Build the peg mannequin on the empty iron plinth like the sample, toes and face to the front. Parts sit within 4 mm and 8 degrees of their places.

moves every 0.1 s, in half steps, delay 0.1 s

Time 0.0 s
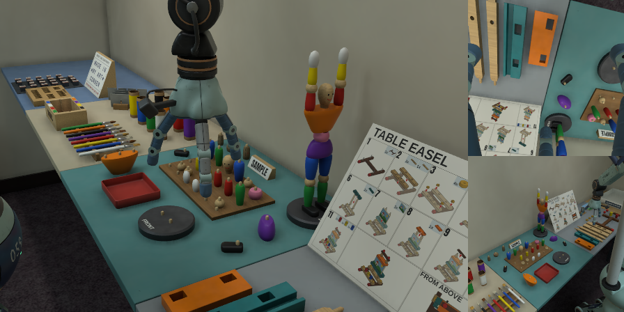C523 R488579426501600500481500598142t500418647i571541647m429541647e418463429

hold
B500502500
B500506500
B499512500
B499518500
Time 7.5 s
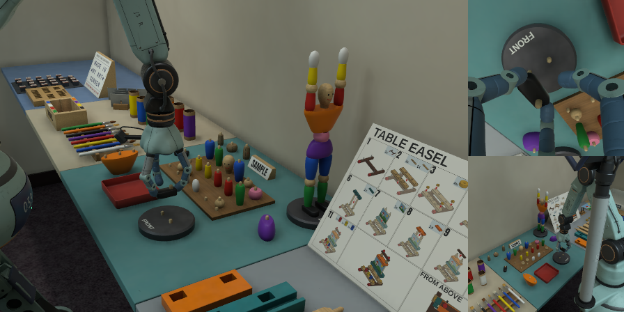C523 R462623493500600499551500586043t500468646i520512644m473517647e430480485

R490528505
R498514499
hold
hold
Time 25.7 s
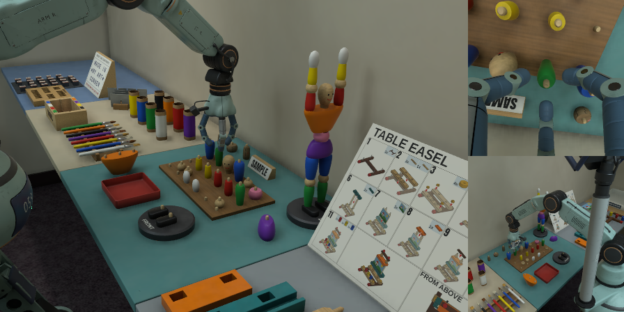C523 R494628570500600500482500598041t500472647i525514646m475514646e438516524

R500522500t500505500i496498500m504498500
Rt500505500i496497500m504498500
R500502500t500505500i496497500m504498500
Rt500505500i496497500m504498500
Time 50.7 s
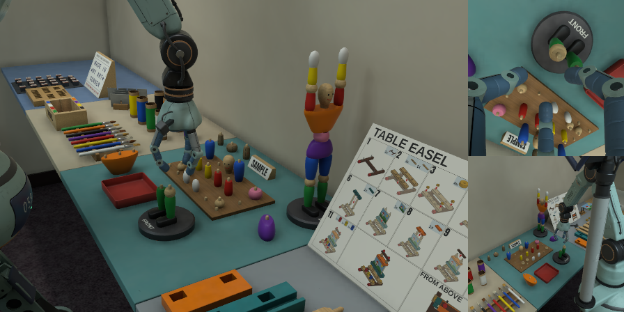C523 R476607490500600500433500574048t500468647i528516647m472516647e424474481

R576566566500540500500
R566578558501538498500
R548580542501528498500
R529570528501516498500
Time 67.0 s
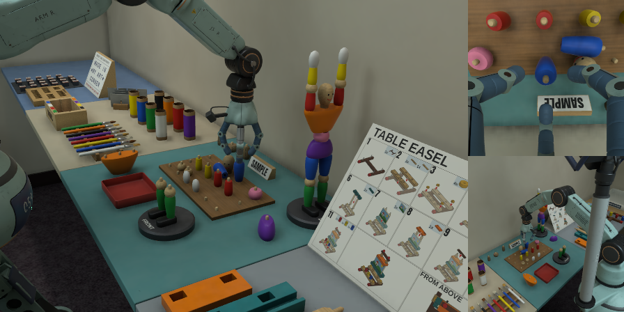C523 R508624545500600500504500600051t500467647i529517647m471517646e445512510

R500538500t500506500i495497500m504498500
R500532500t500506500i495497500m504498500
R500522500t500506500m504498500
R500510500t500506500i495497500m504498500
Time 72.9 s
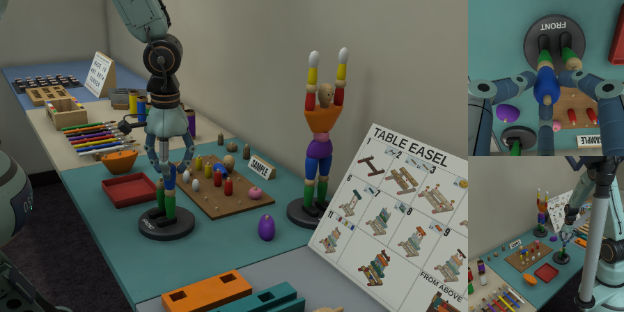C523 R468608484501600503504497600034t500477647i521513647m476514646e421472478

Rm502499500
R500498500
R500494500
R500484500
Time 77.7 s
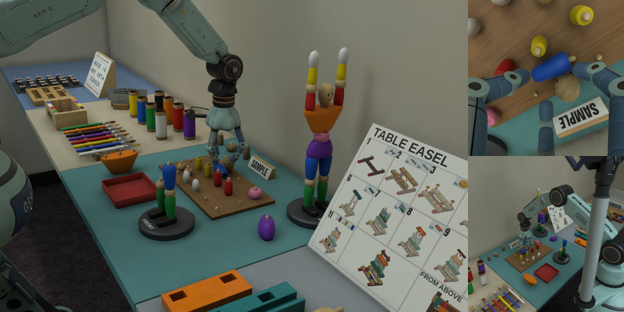C523 R496629551500600500559500581051t500471647i537521648m475515647e441510514

R500532500i502502500
R500532500i502502500
R500530500i502502500
R500522500
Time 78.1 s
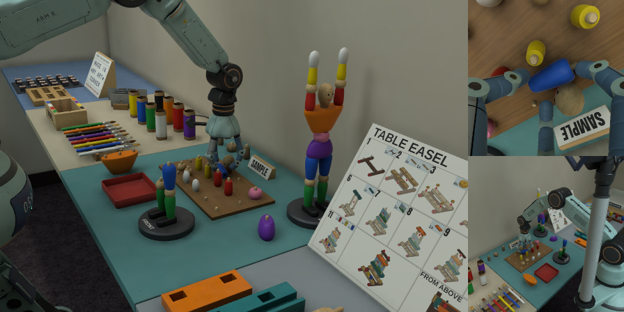C523 R496636551499600500560501580053t500471647i539523648m475515647e443514516

R498514499i502500499
R500506500i502500499
R500502500i502500499
Ri502501499
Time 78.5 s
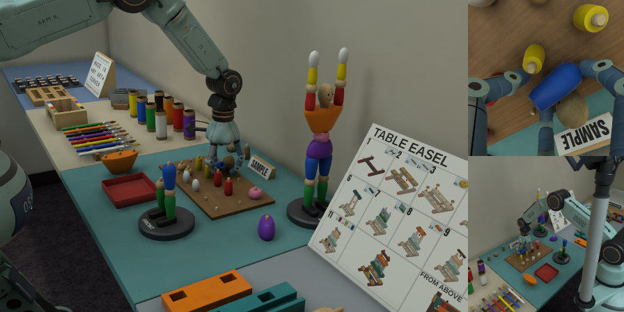C523 R496639551499600500560500580055t500471647i542524648m475515647e444516516

Ri503501500
Ri496498500
Ri498500501
hold
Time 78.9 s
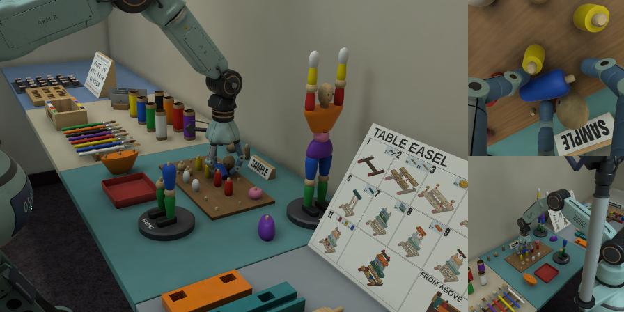C523 R496639551500600500560500580056t500471647i544525647m475515647e444516516

Ri498499501
Ri499499501
Ri499499501
Ri498499501
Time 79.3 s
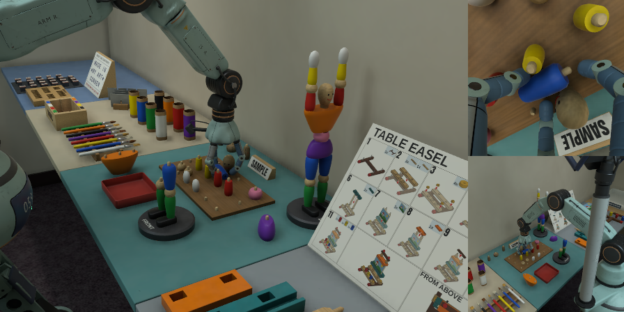C523 R496639551500600500560500580054t500471647i541524648m475515647e444516516

hold
Ri497498500
Ri497498500
Ri497498500
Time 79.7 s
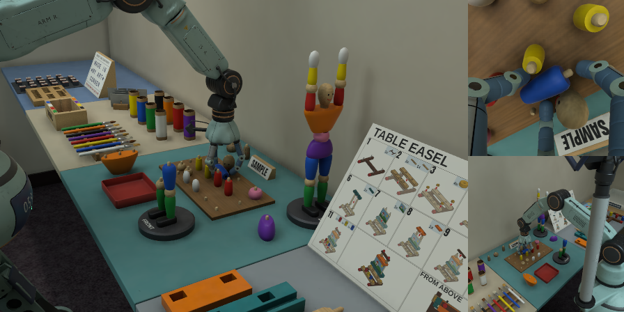C523 R496639551500600500560500580053t500471647i539523649m475515647e444516516

hold
Ri497499500
Ri497499500
Ri497499500
Ri498498500
Ri498498500
Ri498498500
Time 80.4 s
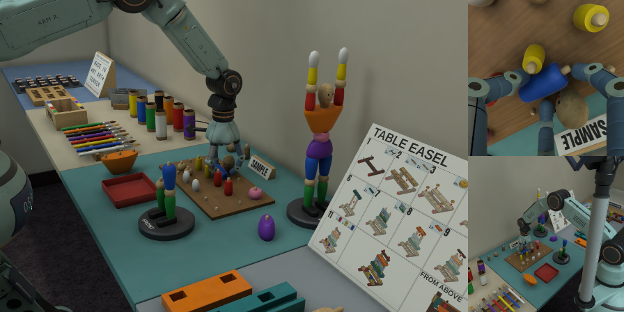C523 R496639551500600500560500580049t500471647i534520649m475515647e444516516

Ri497499500
Ri497499500
Ri497499500
Ri502501499
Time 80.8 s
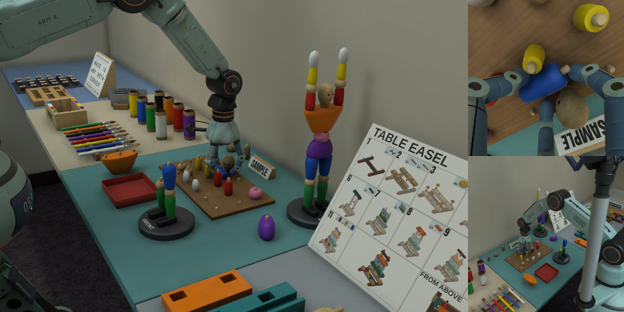C523 R496639551500600500560500580047t500471647i531518649m475515647e444516516

Ri502501499
hold
Ri502501499
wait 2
Ri502501499
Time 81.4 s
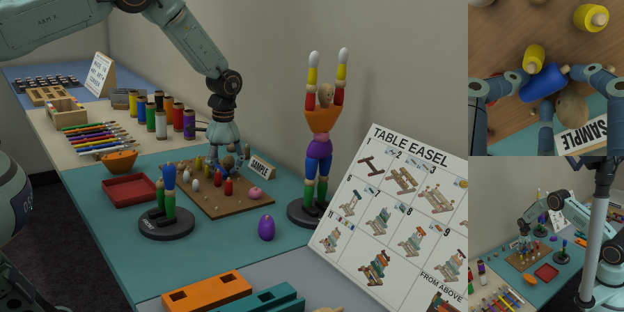C523 R496639551500600500560500580048t500471647i533520648m475515647e444516516

hold
Ri502501500
Ri503502500
Ri503502500
Ri503501500
Ri503501500
Ri504502500
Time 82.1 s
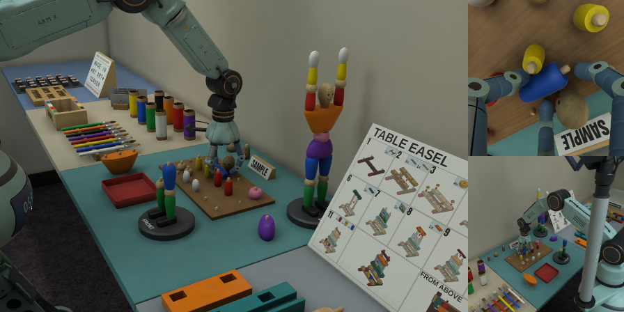C523 R496639551500600500560500580051t500471647i537522647m475515647e444516516

R498500499500496500500i504502500
R497500497500492500500
R495500496500488500500
R495500496500488500500
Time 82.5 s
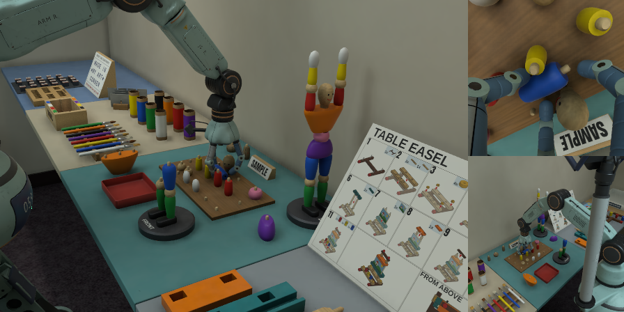C523 R495639551500600500557500582054t500471647i541524647m475515647e443516516

R497498497500488500500i501501500
R497500497500492500500
R499500497500496500500
hold
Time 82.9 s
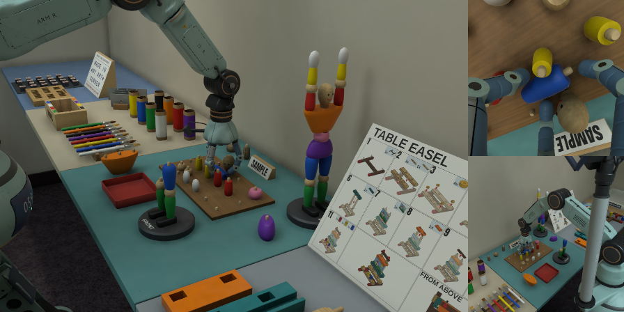C523 R495639550500600500551500586055t500471647i542524647m475515647e443515516

hold
R498500499500494500500
R497500497500488500500
R497500497500488500500
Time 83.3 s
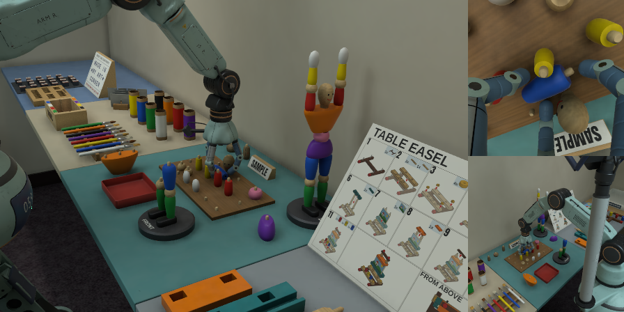C523 R494639550500600500548500588055t500471647i542524647m475515647e443515516

R497500495500488500500
R499500497
hold
hold
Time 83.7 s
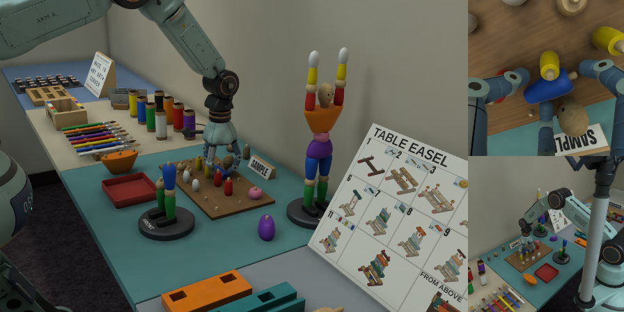C523 R494639549500600500542500591055t500471647i542524647m475515647e443514515

Ri494497500
hold
Ri494497500
Ri495497500
Ri495497500
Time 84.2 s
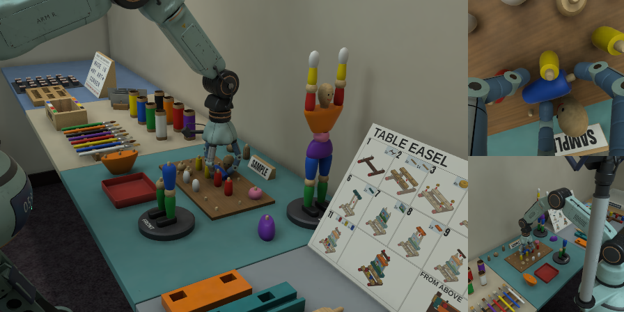C523 R494639549500600500542500591051t500471647i537522647m475515647e443514515

hold
hold
hold
hold
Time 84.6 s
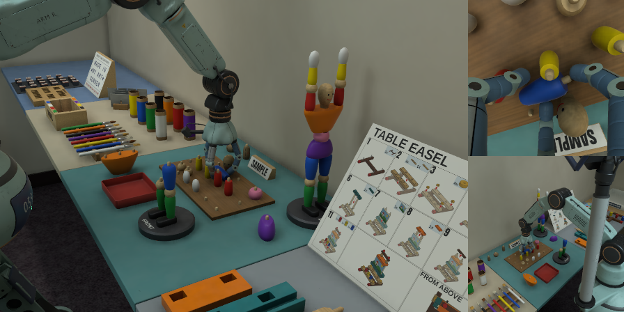C523 R494639549500600500542500591048t500471647i533519647m475515647e443514515

hold
Ri496497500
hold
hold
Ri496498500
